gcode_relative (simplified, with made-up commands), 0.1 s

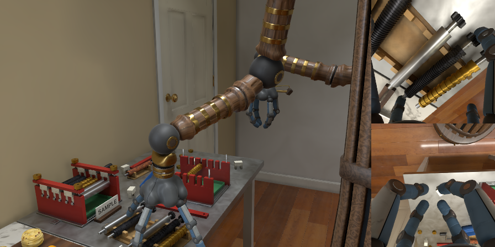R 464 -75 981, 0 -1 -100, 32 95 -1, 31, tips 0 -25 178, 26 0 179, 0 26 178, -26 0 179. L 255 561 799, 8 3 -100, 36 -93 0, 195, tips 0 106 180, 131 0 168, 0 -108 179, -131 0 169. Base. Camera -462 944 1309, 81 -54 -23, -56 -83 -3

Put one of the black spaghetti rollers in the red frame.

T1 G91 G1 X0.0 Y0.3 Z0.0
T2 G91 G1 X0.5 Y-0.4 Z10.6 A0.0 B0.0 C0.0 S179.9
T2 M100 (index) -2.9 0.0 1.8
T2 M100 (ring) 2.6 0.0 1.1
